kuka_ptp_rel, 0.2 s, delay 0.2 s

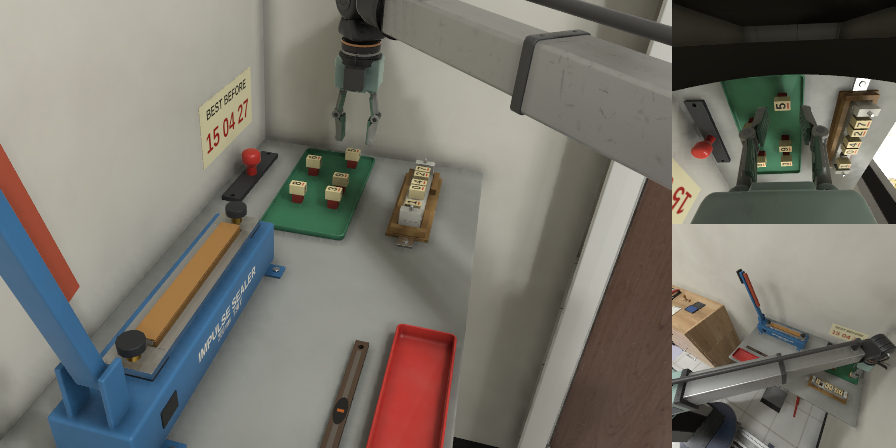R joints -43 90 258 259 0 -90 42, 769 661 920, 0 0 -100, 1 -100 0, 40. Torso joints 662. Base. Camera -166 467 1345, 82 19 -54, 26 -97 4

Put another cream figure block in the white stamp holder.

; hold
